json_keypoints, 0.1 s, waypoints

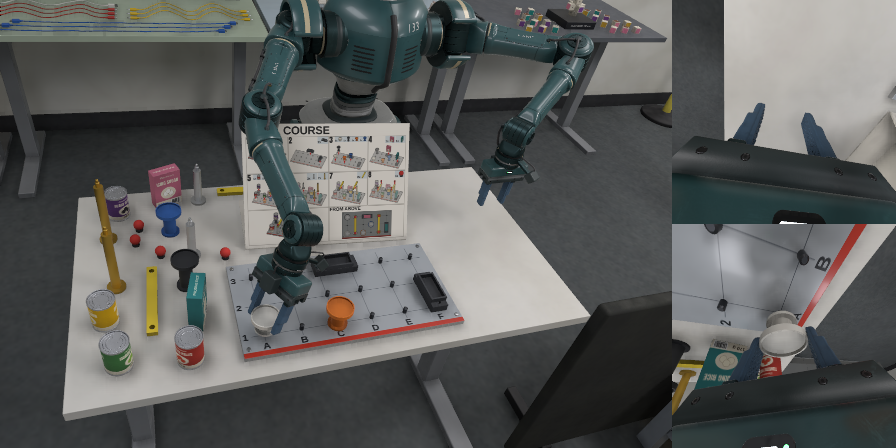R 656 -407 69, 21 -35 -91, 87 50 1, 59. L 402 254 100, -1 0 -100, 1 -100 0, 52. Base. Camera 1332 -577 934, -70 30 -65, 29 95 12
{"right": {"points": [630.6, -364.8, 178.8, 621.6, -426.7, 69.0, 689.9, -387.1, 69.5]}, "left": {"points": [403.1, 254.0, 220.0, 402.8, 218.1, 100.0, 401.9, 290.4, 100.1]}, "base": [0.0, 0.0, 0.000]}

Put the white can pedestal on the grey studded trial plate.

{"right": {"points": [630.6, -364.9, 172.8, 625.8, -424.2, 63.0, 685.6, -389.6, 63.5]}, "left": {"points": [402.1, 253.0, 220.2, 402.8, 217.6, 100.0, 401.8, 290.0, 100.5]}, "base": [-0.3, 0.1, 0.000]}
